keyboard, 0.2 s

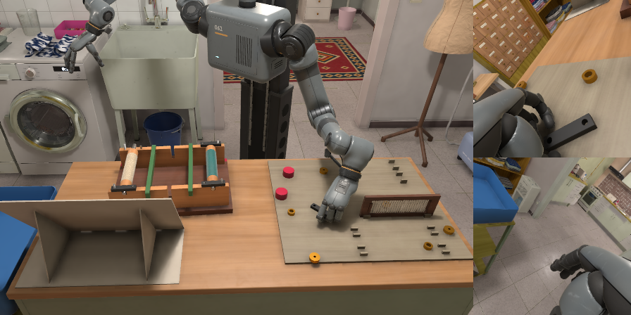R -591 615 1427, 0 100 0, -89 0 -46, 96, tips 17 -13 122, 29 106 123, 6 107 125, -18 107 121. L 288 831 820, -1 100 0, 55 0 83, 17, tips 17 -23 108, 26 -69 109, 6 -44 75, -13 -40 67. Base. Camera 839, 1 60 80, 100 -1 0

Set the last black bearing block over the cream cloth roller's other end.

L> x7 thumb 0 -5 0 index -1 5 0
